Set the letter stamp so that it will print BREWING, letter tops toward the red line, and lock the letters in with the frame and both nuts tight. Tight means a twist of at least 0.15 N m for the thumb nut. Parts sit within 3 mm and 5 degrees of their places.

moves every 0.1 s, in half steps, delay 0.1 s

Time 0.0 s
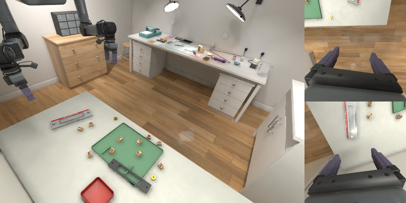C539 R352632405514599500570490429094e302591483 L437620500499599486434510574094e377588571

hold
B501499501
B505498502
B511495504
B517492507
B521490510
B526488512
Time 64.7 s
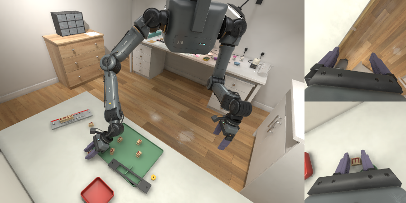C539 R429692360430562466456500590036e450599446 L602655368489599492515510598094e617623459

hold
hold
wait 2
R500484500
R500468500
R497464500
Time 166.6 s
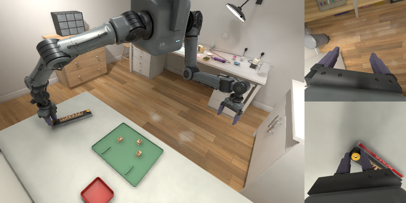C539 R360690412500600500502500600032e409566394 L629655410497599486448510585094e583623490

R500500500500392500500
R500500500500392500500
R500500500500392500500
R500500500500392500500
R500500500500392500500
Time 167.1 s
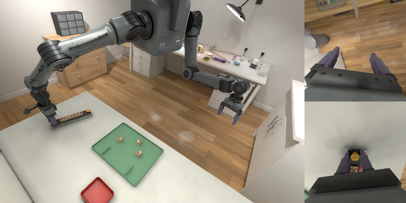C539 R360690412500600500415500552032e410567393 L629655410497599486448510585094e583623490

R500500500500392500500
R500500500500392500500e508510494
R500500500501392501500
R500500500500392500500
R500500500500392500500
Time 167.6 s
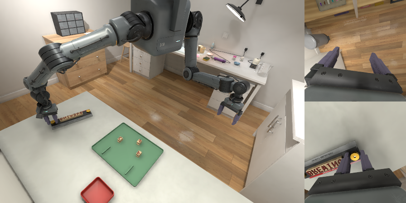C539 R360690412499600500412499453032e411569392 L629655410497599486448510585094e583624490

R501502501500392500500
R500500500501392501500
R500500500501392501500
R500498500500392500500e497498503
R500500500501402499500
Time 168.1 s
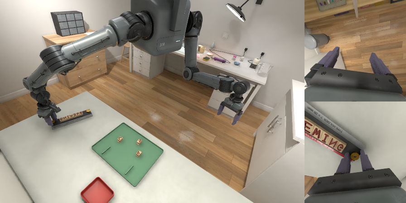C539 R360690412499600500496500400032e412571391 L629655410497599486448510585094e583624490

R497500500501418501500
R501500499500444500500
R501500501
R499500501500496500500
hold
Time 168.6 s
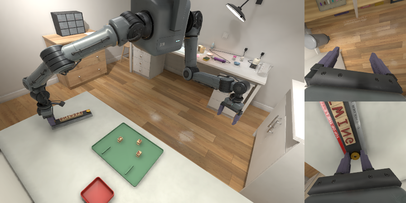C539 R360690412500600500547500412032e412571392 L629655410496599486448510585094e583623490

R500500500500500500487
hold
hold
hold
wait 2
R500500500500516500500
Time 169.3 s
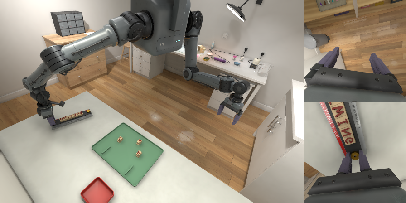C539 R360690412500600500547500412025e412571392 L629655410497599486448510585094e583623490

R500500500500542500500
R500500500500570500500
R500500500500592500500
R500500500500604500500
R500500500500608500500
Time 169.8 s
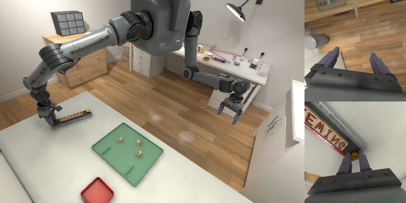C539 R360690412499600500489500401025e412570392 L629655410496599486448510585094e583623490

R501500499499608499500
R501500499499608499500
R500500497500608500500
R500500497500608500500
R500500497499608501500
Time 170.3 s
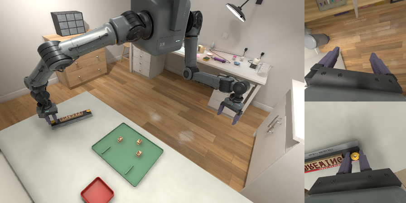C539 R360690412500600500405500469025e410567393 L629655410496599486448510585094e583623490

R498500496499608501500
R498500496497608500500
R498500496499608501500
R497500497499608501500
R496500496499608501500e500502500
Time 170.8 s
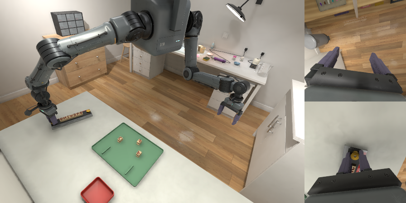C539 R361690412500600500419500558025e409566394 L629655410497599486448510585094e583623490

R496500496500608500500
R496500496499608501500
R494500497499608501500
R496498499499608501500
R496498499499608501500
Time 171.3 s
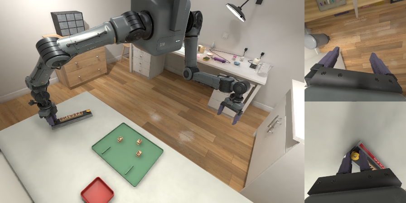C539 R361690412500600500509500600025e409565395 L630655410497599486448510585094e583623490

R494498500500608500500
R494498500500608500500
R496498502501608501500
R497498500501608501500
R497498500500608500500
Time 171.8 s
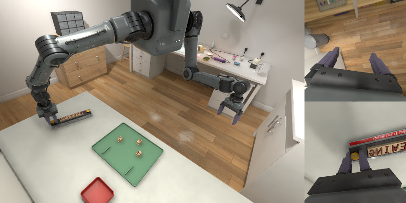C539 R360690412500600500594500533025e407563396 L629655410497599486448510585094e583623490

R497498500499598501500
R500498500499582501500
R500498500500556500500
R500498500500524500500
R500498500
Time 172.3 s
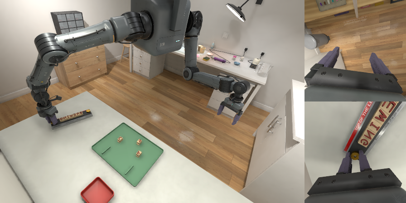C539 R360690412499600500596500471025e407562397 L629655410497599486448510585094e583623490

hold
R500498500500500500500
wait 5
R500496500
hold
hold
hold
R500498500500500500515
R500498500500500500507
hold
hold
hold
hold
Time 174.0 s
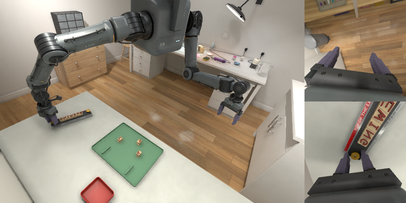C539 R360690412499600500596501471032e407562397 L629655410497599486448510585094e583623490

R500500500500488500500
R500500500500464500500
R500500500500440500500
R500500500500422500500
R500500500500420500500
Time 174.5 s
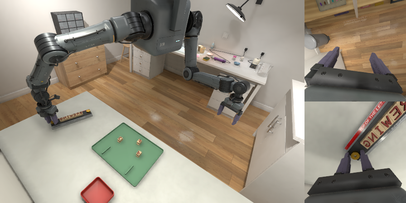C539 R360690412499600500600501496032e407562396 L629655410497599486448510585094e583623490

R500500500500432500500
R500500500500454500500
R500500500500478500500
hold
hold
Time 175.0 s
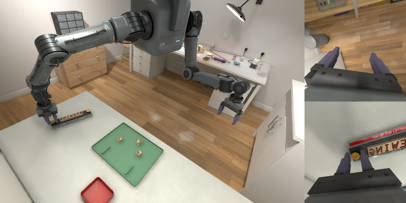C539 R360690412500600499588500547032e407563396 L629655410497599486448510585094e583623490

R500500500501502501487
Re504504493
hold
hold
hold
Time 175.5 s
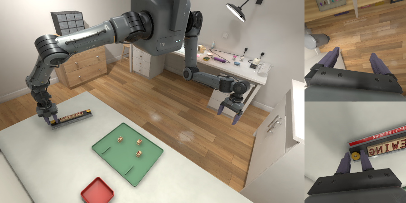C539 R360690412499600500588501547032e408564395 L629655410496599486448510585094e583624490

hold
hold
hold
R499500501500512500500
R499500501500536500500
R499500501500560500500
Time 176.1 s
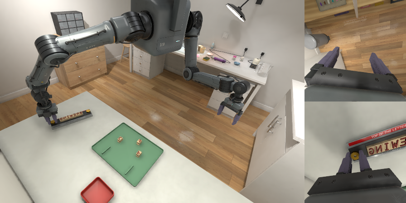C539 R360690412499600500592501540025e408564395 L629655410497599486448510585094e583624490

R499500501500578500500
R500500500500580500500
R500500500499568499500
R500500500499546499500
R500500500500520500500
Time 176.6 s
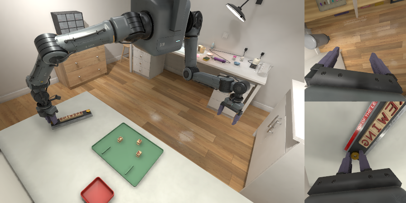C539 R360690412500600500597500476025e407563396 L629655410496599486448510585094e583624490

hold
R501500501500500500500
hold
hold
R500500500500500500514
R500500500500500500507
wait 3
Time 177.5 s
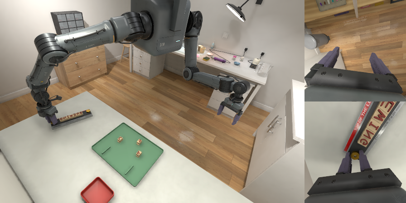C539 R360690412500600500596500471033e407563397 L629655410497599486448510585094e583624490

hold
R500500500500488500500
R500500500500464500500
R500500500500440500500
R500500500500422500500
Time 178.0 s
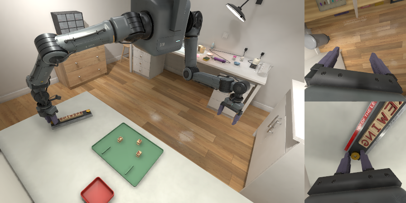C539 R360690412500600500599500483032e407563396 L629655410497599486448510585094e583624490

R500498500500420500500
R500500500500432500500
R500500500501454501500
R500500500501480501500
hold
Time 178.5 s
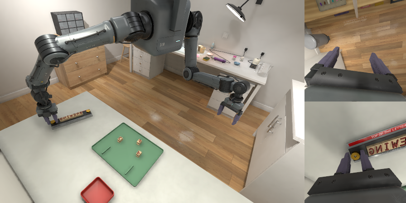C539 R360690412500600500589500545032e407563396 L629655410497599486448510585094e583624490

hold
R500500500500500500487
hold
hold
hold
hold
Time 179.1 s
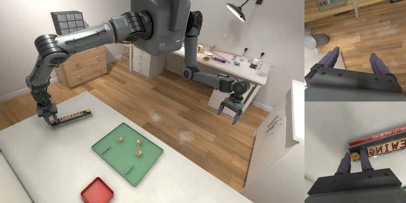C539 R360690412500600500588500547026e408563396 L629655410497599486448510585094e583624490

hold
R500500500500514500500
R500500500500536500500
R500500500499558499500
R500500500499578499500
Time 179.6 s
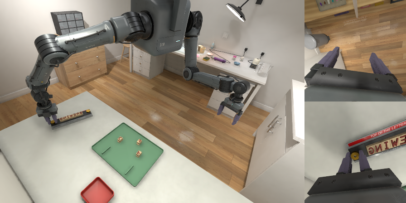C539 R360690412500600500594500535025e407563396 L629655410497599486448510585094e583624490

R500500500500580500500
R500500500500568500500
R500500500500548500500
hold
R500500500500504500500
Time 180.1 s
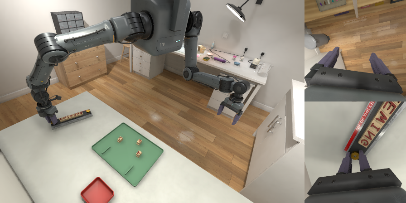C539 R360690412500600500596500472025e407562397 L629655410496599486448510585094e583624490

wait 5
R500502500
hold
hold
R500502500500500500515
R500502500500500500507
hold
hold
hold
hold
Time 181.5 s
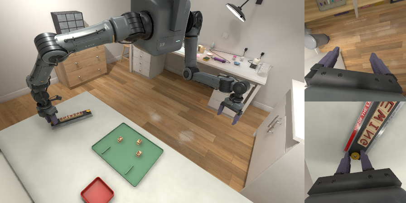C539 R360690412500600500596500471032e407562397 L629655410496599486448510585094e583624490

R500500500500488500500
R500500500500464500500
R500500500500440500500
R500500500500422500500
R500500500500420500500e507508493
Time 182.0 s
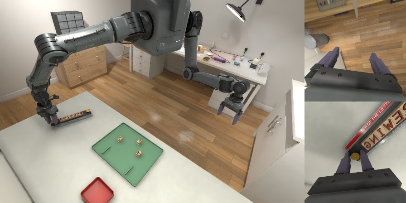C539 R360690412500600500600500504032e407563397 L629655410497599486448510585094e583624490

R500500500500430500500
R500500497500454500500
R499498499500480500500
R500500500
hold
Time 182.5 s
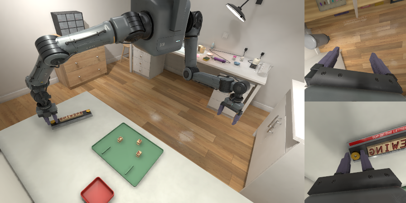C539 R360690412500600500588500547032e408564396 L629655410497599486448510585094e583624490

R501500501500500500487
hold
hold
hold
hold
hold
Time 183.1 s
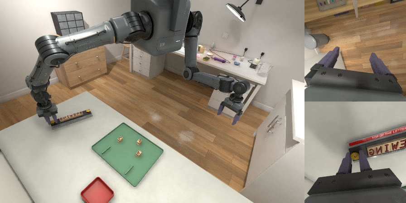C539 R360690412500600500588500547025e408564396 L629655410497599486448510585094e583624490

R500500500500514500500
R500500500500536500500
R500500500500560500500
R500500500500578500500
R500500500500580500500
